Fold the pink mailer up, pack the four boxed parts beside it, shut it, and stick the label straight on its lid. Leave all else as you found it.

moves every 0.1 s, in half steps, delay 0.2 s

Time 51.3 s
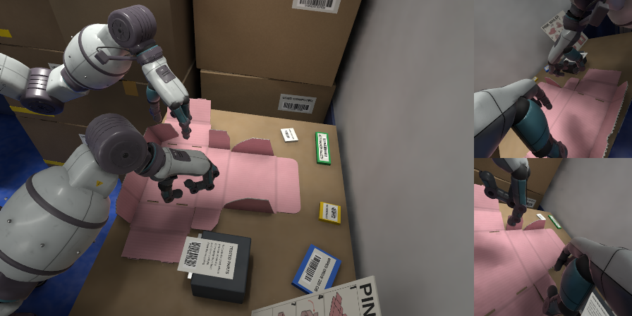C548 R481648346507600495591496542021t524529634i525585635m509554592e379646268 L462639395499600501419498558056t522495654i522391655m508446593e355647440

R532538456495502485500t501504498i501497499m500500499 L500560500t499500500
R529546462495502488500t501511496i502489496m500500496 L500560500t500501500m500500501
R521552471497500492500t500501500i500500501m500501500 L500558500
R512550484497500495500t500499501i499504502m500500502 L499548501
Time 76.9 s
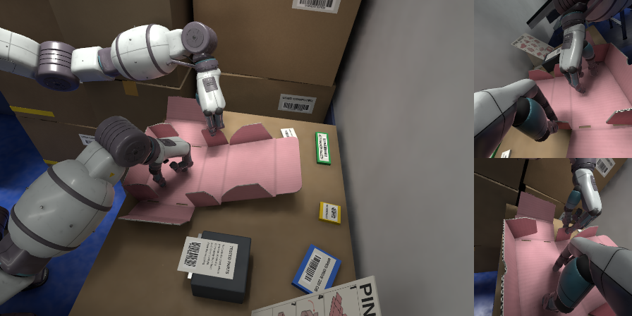C548 R463665378500600502571499571035t521519653i522594655m509554593e374653281 L486651411516599499467506594000t519450652i525435655m509445580e365633449

L449518503497500470500
Ri499512500 L452524503496500472500t511468485m500499499
Ri499512500 L456532504496500472500
Rt500500499 L463534505497500473500
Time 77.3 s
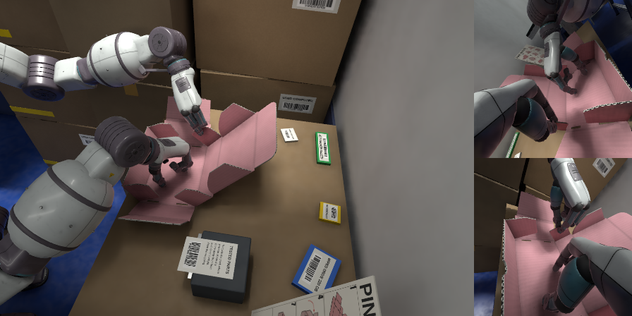C548 R463665378500600501571499571035t521519653i522595655m509554593e374653281 L476653411539592497470516594000t517449651i525435655m509445579e346646453

Ri499512500 L469536505499500477500
R501528501t500496500i499516500 L480536504499500483500t513469485
L487536502498500490500
R501514501493502505500i499516500 L496532502498500496500
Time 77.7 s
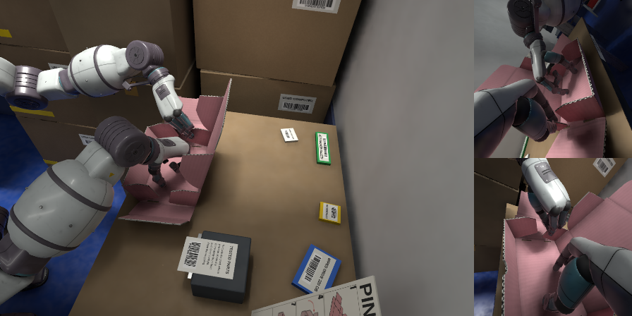C548 R462665377500600501571499571036t521519652i521596654m509554593e374653281 L470658412556583495473523594000t516449651i525435655m509444579e331655453

R500488503496508504500t501496500i500516500
R496450504496514504500t501499500i500513500 Lt514469486
R493404502497520503500t500501500i500496500
R492380500500526503500i500489500
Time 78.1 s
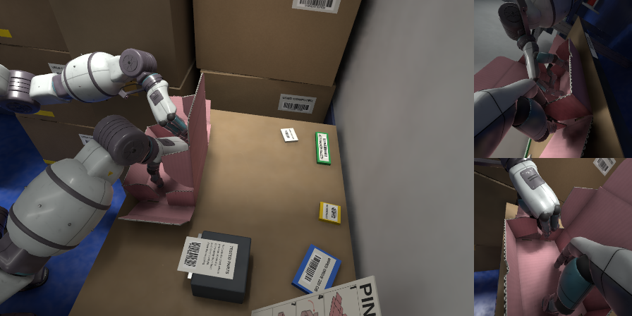C548 R462663378499600500573501568047t521515653i521611654m509554593e375652282 L468660412559580494475526593000t517449651i525435655m509444579e328657452

R497372500503532503500i500489500
R501374499506536503500t500503500i500501500e554456521 Lt515469485
R507374495510540504500t500507500i500501500e560446511
R509374492513542504500t500509500i500497500e565436505
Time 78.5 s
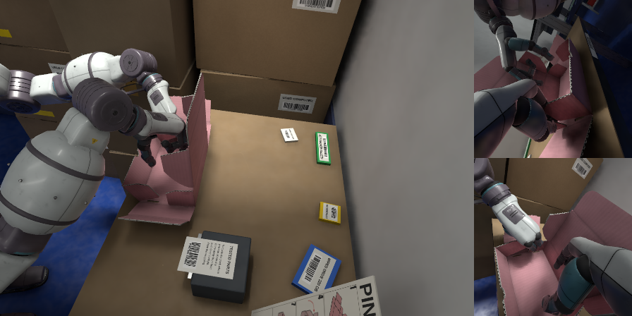C548 R460638378498600503586501552041t521516653i521602654m509554593e384646288 L468660412559580494475526593000t517449651i525435654m509444579e328656452

R508376494513542504500t500510500i500491500e563434514 Lt516468485i507531484
R514378494513542504500t501509500i501490500e566424511
R521380495514542505500t500508500i501490500e566418513
R542392492513540504500t500507500i501490500e567408501
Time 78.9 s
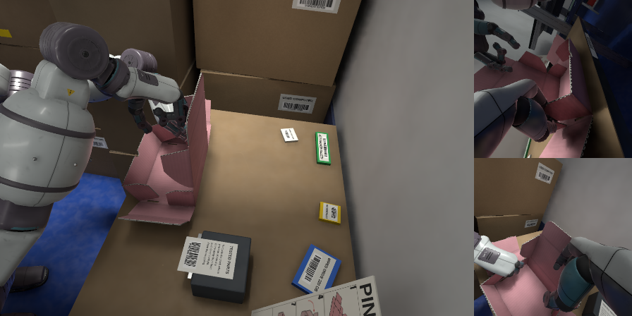C548 R461611377498599513597499523029t521527653i521598654m509554593e397632289 L468660412559580494475526593000t517449651i525435655m509444579e328656452

R573412493511534502500t500501500i501489500e557416505
R587440492510524501500t500502500i500496500e539438513
R576468496507514501500i500496500 Lt517468485
R554486497506508500500t500502500i500497500
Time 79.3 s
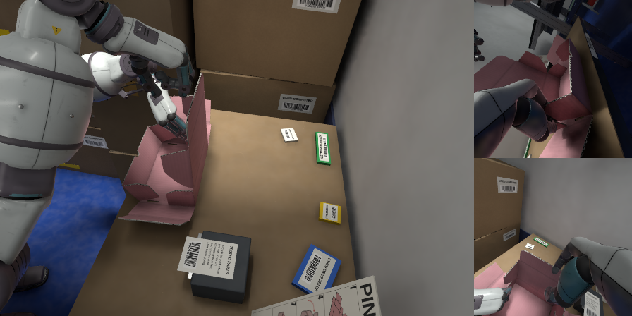C548 R472590375501597523600500496016t521533653i523585655m509554593e408616291 L468660412559580494475526593000t517449651i525435655m509444579e328656452

R525496499t501513497i502486497m500500497
Rt500501500i500499500m500501500
Rt501506499i501495499m500500499
Rt500494502i499505502m500500502 Lt518468485
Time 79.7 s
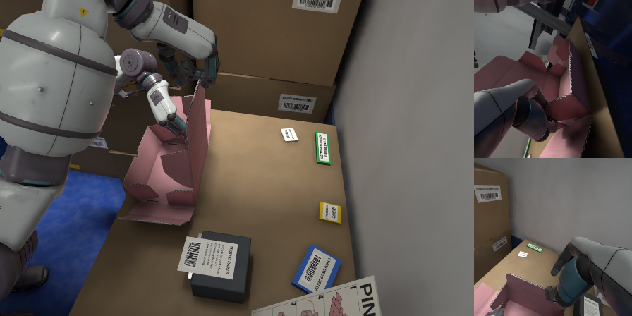C548 R481586375501596526600501491004t522540652i524576653m509554591e410613293 L468660412559580494475526593000t517449651i525435655m509444579e328656452

R504504501t500495501
R504504501i499504501 L504516501
R506506503
R506506503
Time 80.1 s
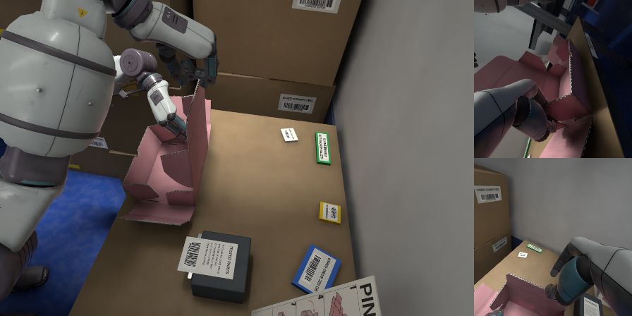C548 R481586375502596526600501491011t522536653i523581655m509554593e410613293 L468660412559580494475526593000t517449651i525435655m509444579e328656452

Lt519468484
hold
hold
R496516499500500497500t500501500i500499500
R489532498500500494500t500505499i501495499m500500499
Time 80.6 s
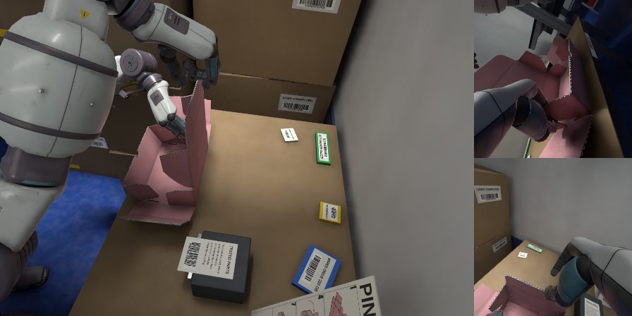C548 R481587375502596526600501491013t521535653i523581655m509554593e410613293 L468660412559580494475526593000t518449651i525435655m509444579e328656452

R489554498500500494500t500502500i500498500m499500500
R494564497498500496500t500503499i500496499m500500499 Lt520468484
R500560497t500499500i500501500m500500501
R503544500
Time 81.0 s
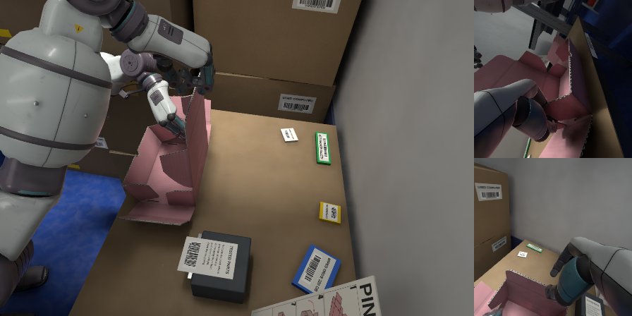C548 R479594375505596526600497491008t522538653i523578655m508554593e405621289 L468660412559580494475526593000t518449651i525435655m509444579e328656452

R504526501
hold
Lt521467484i507531485
R501502501
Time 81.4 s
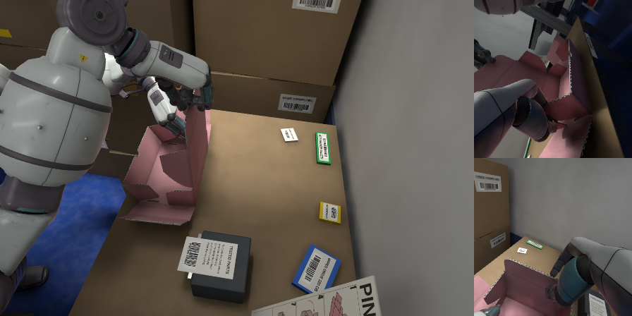C548 R479602374506597525600496491009t521537653i524579655m508554593e403624288 L468660412559580494475526593000t518449651i525435655m509444579e328656452

Rt500503500i500496500
hold
Rt500503500i500496500
Rt500503500i501496500
Ri501496500
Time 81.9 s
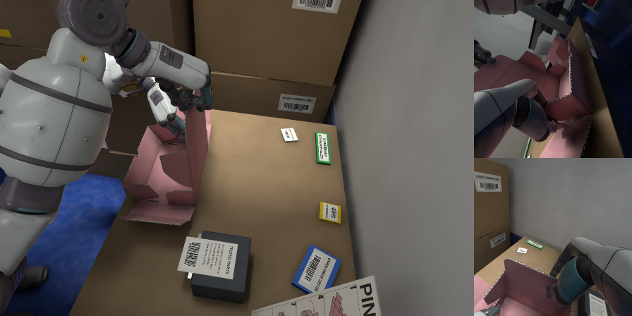C548 R479602374506597525600496491005t522540653i524575655m508554593e403624288 L468660412559580494475526593000t518449652i525435655m509444579e328656452

Rt500503500i501496500
Rt500503500i500496500
Ri500496500
Rt499503500i500496500
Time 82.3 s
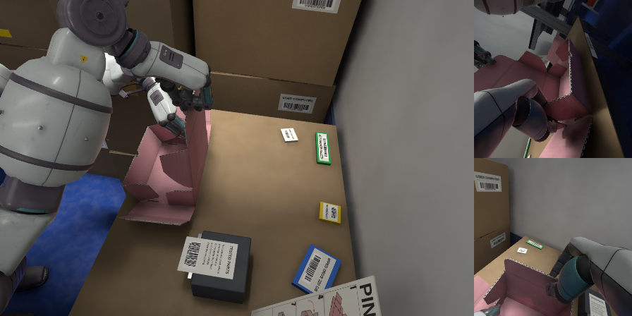C548 R479602374506597526600496491000t522543653i525570655m508554593e403624288 L468660412559580494475526593000t518449652i525435655m509444579e328656452

Rt499503500i500496500
Rt500503500
Rt500499500i500499499m500500499
Rt501512496i502487495m500500497
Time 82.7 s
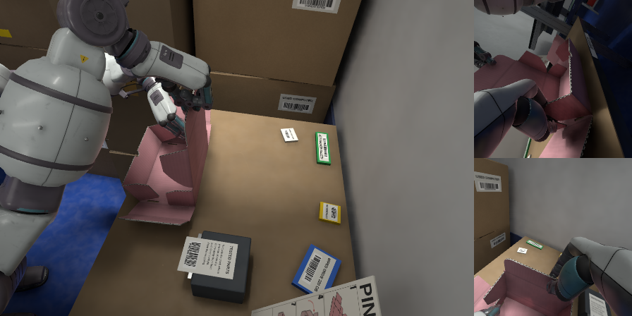C548 R479602374506597526600496491000t521546653i525567655m508554593e403624288 L468660412559580494475526593000t518449652i525435655m509444579e328656452

Rt503525490i505475488m500499496
Rt505534485i507467483m500500496
Rt504532485m500500496
Rt504532485m500500496
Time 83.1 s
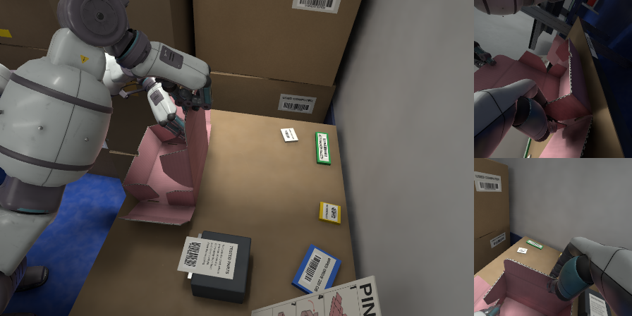C548 R479602374506597525600496491000t522547652i525564654m508554589e403624288 L468660412559580494475526593000t518449652i525435655m509444579e328656452

Rm500500496
Rm500500496
hold
Rm500500496
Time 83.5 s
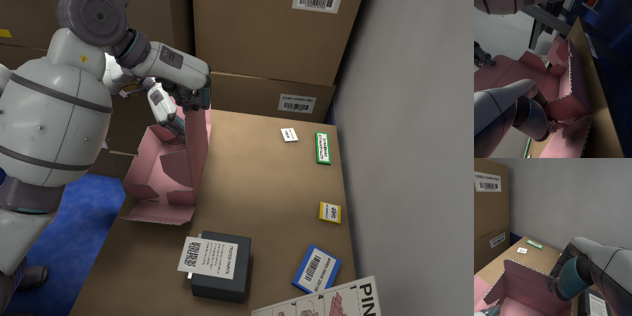C548 R479602374506597525600496491000t522548652i525564654m508554584e403624288 L468660412559580494475526593000t518449652i525435655m509444579e328656452

hold
hold
R500500500m500501498
hold
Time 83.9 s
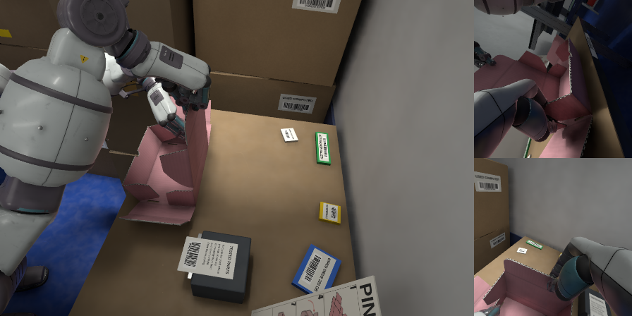C548 R479602374506597525600496491000t522548652i525564654m508554580e403624288 L468660412559580494475526593000t518449652i525435655m509444579e328656452

hold
hold
R508502500499500486500
R517502499498500469500e487514464
R522506496496500459500
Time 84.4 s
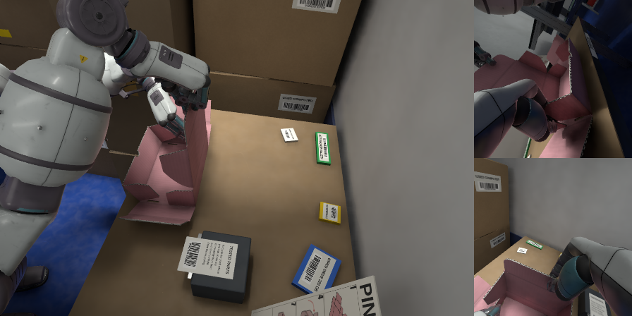C548 R479602374507596525599495491000t522548652i525564654m508555579e402625287 L468660412559580494475526593000t518449652i525435655m509444579e328656452

R531512495496500456500
R542524495496500459500
R555536496497500468500
R562556494494500476500t503529487
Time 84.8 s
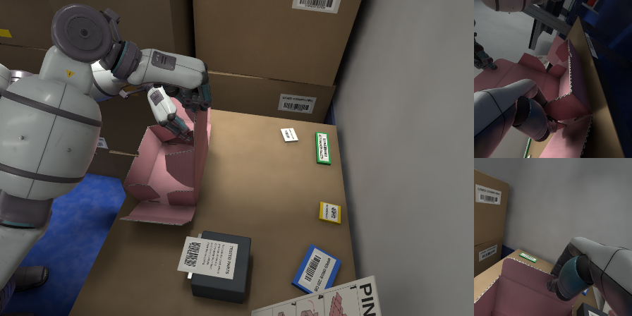C548 R485602374534591523594467491000t522549652i525566655m508555579e398629279 L469660412559580494475526593000t518449652i525435655m509444579e328656452

R565574496492502479500e481520483
R559592497486506482500e480522493
R550602499482510484500e480524504
R537604501481510485500e479528511
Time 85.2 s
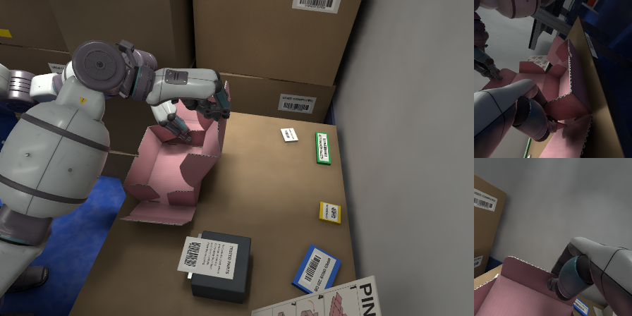C548 R498610373550584518586450492000t522551651i525567655m508555579e395632277 L469660412559580494475526593000t518449652i525435655m509444579e328656452

R527604503481510485500t504530486e477530514
R514602502485510484500e472532513
R503598503486508482500e468534506
R496588502492504485500e469534502
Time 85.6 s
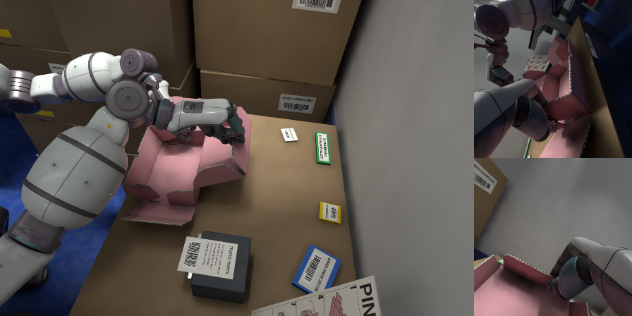C548 R506629373560580504580440493000t522549652i525566655m508555579e391638279 L469660412559580494475525593000t518449652i525435655m509444579e328656452

R492576503497502489500e472528499
R492554503
R495532503499500501500t503524490i505474488
R503500503499500513500t501508497i501491497
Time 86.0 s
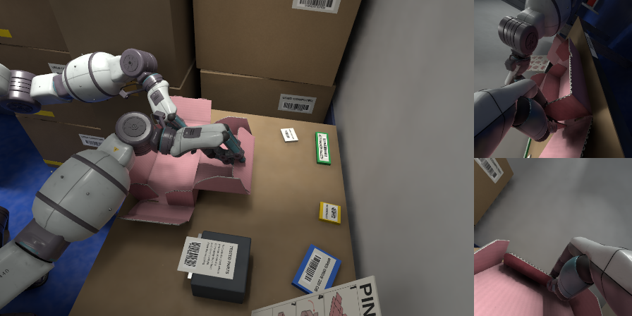C548 R505645372568573499573432493000t521549652i525566655m508555579e385643279 L469660412559580494475525593000t518449652i525435655m509444579e328656452

R513472504501500525500t500499500i500501500
R523442502502500537500
R527426500504500547500t500499500e562438529
R521416497508498548500i500499499e564432528
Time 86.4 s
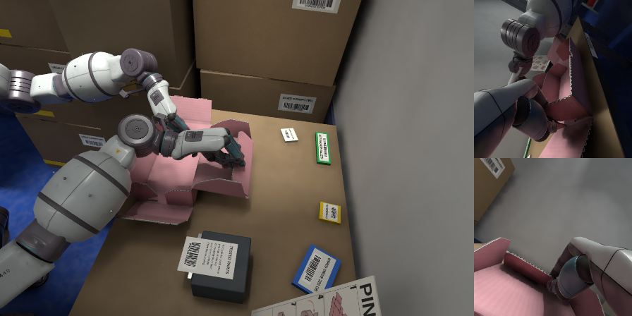C548 R507643372560580500580440492000t521548652i524569655m508555579e390639282 L469660412559580494475525593000t518449652i525435655m509444579e328656452

R513416498514494545500t501497500i500501499e554436524
R501422499518494540500t500492500i499508499m500499503e542448522
R496428499519496536500t500488501i498513499m500500505e535454521
R490444499516496527500t500487501i498513500m500497507
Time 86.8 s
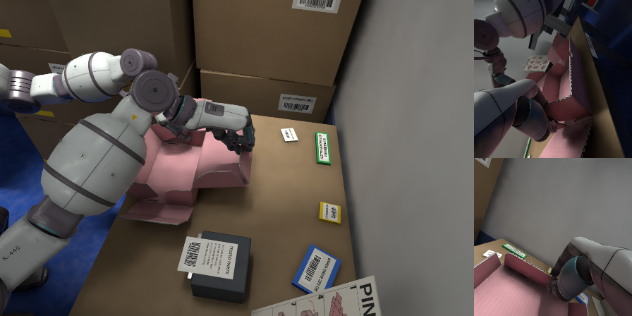C548 R509626372532594507595469491000t522545652i524569654m508555579e401626287 L469660412559580494475526593000t518449652i525435655m509444579e328656452

R486448498511498518500t500488501i498511501m500500508
R469432496506500505500t500489501i499510501
R450412490503500494500t500493500m500502504
R425438467501500499500t500497500m500500503
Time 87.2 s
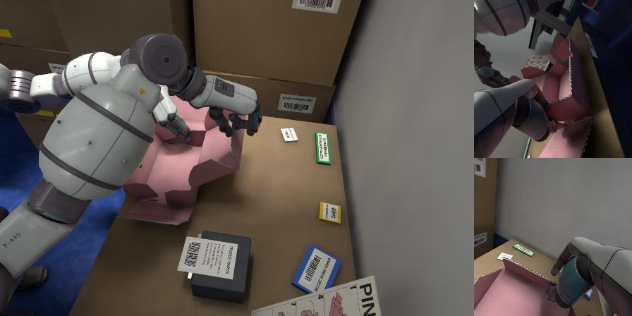C548 R505613372515597518599486491019t521530653i522586655m509554588e405621289 L469660412559580494475526593000t518449652i525435655m509444579e328656452

R406482446502500510500m500500503e482522449
R403518432501500520500e470532441
R403536432501502523500e462540444
R405558447505508521500t500496500i499504500e449552455
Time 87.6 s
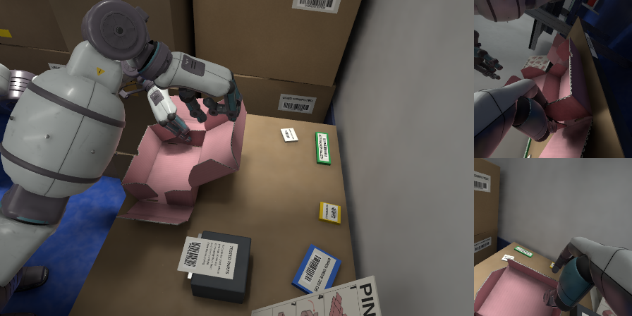C548 R487603364515597520599487491027t521525653i522591655m509554592e401625279 L469660412559580494475526593000t518449652i525435655m509444579e328656452

R407580463507516517500t500493500i499507500
R418598483506524511500t500491500i499508500
R429608498506528505500
R445594507504524504500
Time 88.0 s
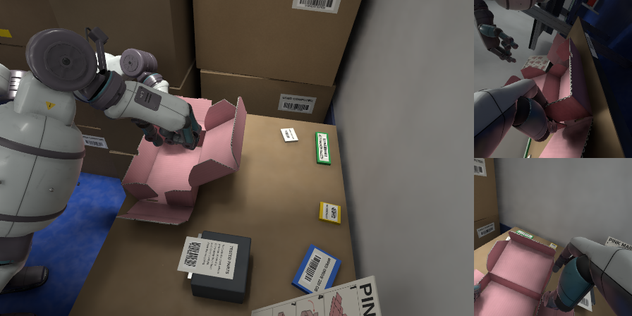C548 R467615354505597524599499483035t521520653i521596655m509555593e388639271 L469660412559580494475526593000t518449652i525435655m509444579e328656452

R461570508503518503500
R480538504501512501500
hold
hold
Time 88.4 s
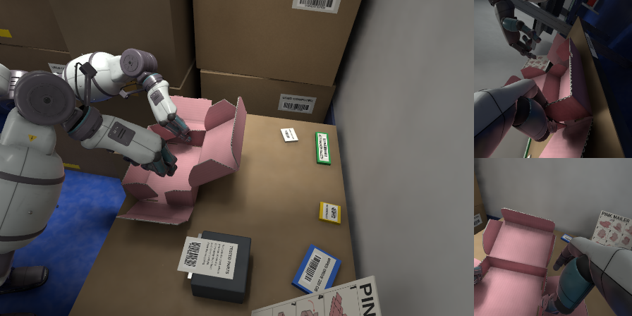C548 R456632355507596527595502468041t521516653i521600655m509555593e377649272 L469660412559580494475526593000t518449652i525435655m509444579e328656452

hold
Rt500498500i500504499m500500501
Rt500484501i501520497m499505515
Rt497464495i504540489m497533540
Rt498454485i507546482m497572542
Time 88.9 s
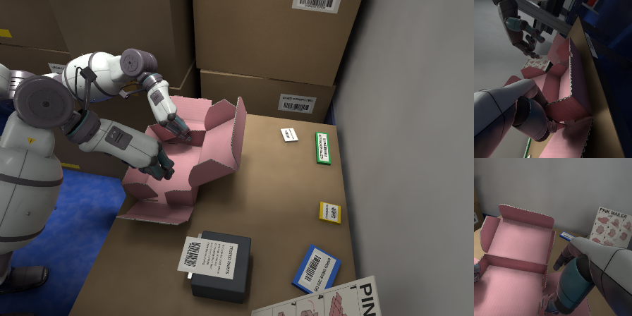C548 R456633355508596527594502466044t521514653i521603654m509555594e377649272 L469660412559580494475526593000t518449652i525435655m509444579e328656452

Rt501459478i508537480m499592520
Rt501476483i505521486m500569498
Rt502490489
Rm500511495
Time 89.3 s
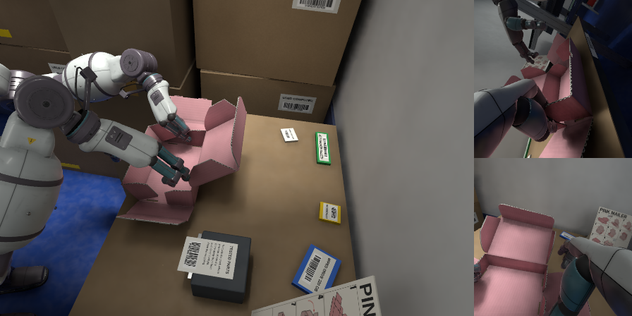C548 R456633355507596527594502467119t520461637i529655635m506640639e377649272 L469660412559580494475526593000t518449652i525435655m509444579e328656452

Rt501499498 Li507530485
R501512501
R500526503m500501499
R496546504503498500500e475514483
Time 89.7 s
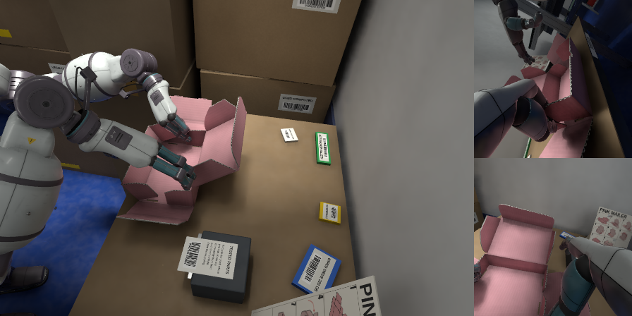C548 R456633355508596527594502467119t521456630i530660631m506659632e376649272 L469660412559580494475526593000t518449652i525435655m509444579e328656452

R495564506
R493576505504498498500
R492578506504498498500
R495576506507498498500
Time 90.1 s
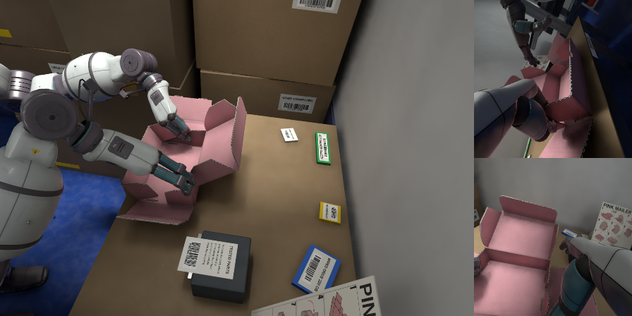C548 R455643356507596528595502467119t521456630i530660631m506660631e369653268 L469660412559580494475526593000t518449652i525435655m509444579e328656452

R500574506511498497500e449522476
R511558502512498495500
R528530501515496495500
R534512504515490495500
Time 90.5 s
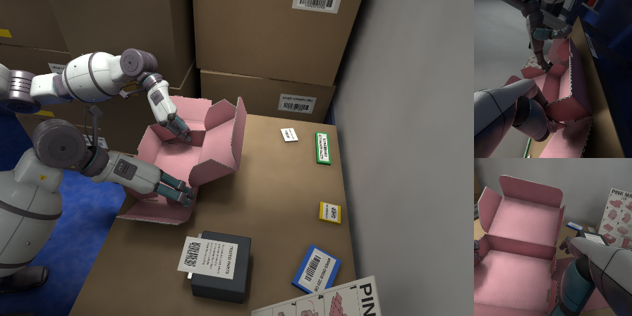C548 R454659357508594533595503469119t521456630i530660631m506660631e360658264 L469660412559580494475526593000t518449652i525435655m509444579e328656452

R529514513518484492500t499501501
R521512513516486491500
R519508506t497502501
R517506502t497505504i500496504m500497504
